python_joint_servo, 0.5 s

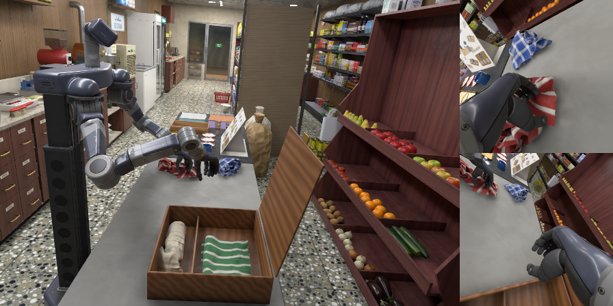R joints 55 62 -62 82 88 -77 -45, 541 -221 223, 7 12 -99, 49 86 14, 29, tips 15 25 124, 21 68 125, 4 68 125, -12 69 122, -27 71 109. L joints 71 46 -116 112 3 -87 89, 413 231 46, 0 0 -100, -82 -57 0, 44, tips 15 -17 124, 21 -76 125, 4 -76 125, -12 -76 121, -28 -79 109. Torso joints 630. Base. Camera 584 -1406 745, 4 94 -33, 100 -2 8
right.servo_j([0.958, 1.080, -1.088, 1.427, 1.535, -1.351, -0.777])
right.gripper.move(0.029)
right.move_thumb(0.015, 0.025, 0.124)
right.move_index(0.021, 0.068, 0.125)
right.move_middle(0.004, 0.068, 0.125)
right.move_ring(-0.012, 0.069, 0.122)
right.move_little(-0.027, 0.071, 0.109)
left.servo_j([1.233, 0.803, -2.023, 1.952, 0.054, -1.518, 1.557])
left.gripper.move(0.044)
left.move_thumb(0.015, -0.017, 0.124)
left.move_index(0.021, -0.076, 0.125)
left.move_middle(0.004, -0.076, 0.125)
left.move_ring(-0.012, -0.076, 0.121)
left.move_little(-0.028, -0.079, 0.109)
torso.move(0.630)
base.move(0.000, 0.000, 0.000)

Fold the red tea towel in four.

right.move_index(0.020, 0.069, 0.125)
right.move_middle(0.004, 0.069, 0.125)
right.move_little(-0.028, 0.071, 0.109)
left.servo_j([1.247, 0.789, -2.062, 1.909, 0.025, -1.473, 1.577])
left.move_index(0.021, -0.077, 0.125)
left.move_middle(0.004, -0.077, 0.125)
